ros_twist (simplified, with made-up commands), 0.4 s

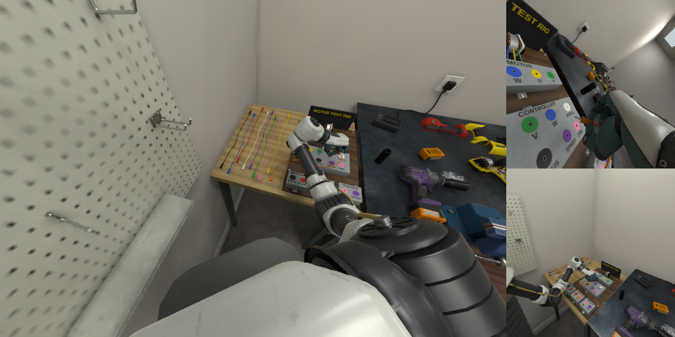R 375 -556 108, -32 -29 -90, -14 -93 34, 0, tips 17 36 106, 20 56 108, 6 45 63, -10 43 56, -22 42 51. Base. Head -22 53. Camera 62 -33 666, 55 -22 -81, -37 -93 0

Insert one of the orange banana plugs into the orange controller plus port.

twist: {linear: {x: 0.029, y: 0.058, z: 0.014}, angular: {x: 0.07, y: 0.46, z: 0.46}}
gripper: {position: 0.000}
thumb: {thumb_x: 0.000, thumb_y: 0.000, thumb_z: 0.000}
index: {index_x: 0.000, index_y: 0.000, index_z: 0.000}
middle: {middle_x: 0.000, middle_y: 0.000, middle_z: 0.000}
ring: {ring_x: 0.000, ring_y: 0.000, ring_z: 0.000}
little: {little_x: 0.000, little_y: 0.000, little_z: 0.000}
cmd_vel: {linear: {x: 0.000, y: 0.000}, angular: {z: 0.000}}
head: {pan: 0.00, tilt: 0.00}
